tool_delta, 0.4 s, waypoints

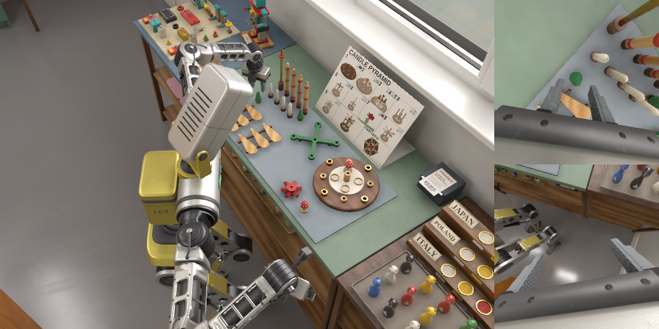R 70 1218 548, 16 94 30, 87 0 -49, 110. L -8 1410 1550, 7 99 12, 88 0 -48, 42. Base. Camera 1508, -3 78 62, 100 4 0

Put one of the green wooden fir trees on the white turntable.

L496501523500500500510 B500500500
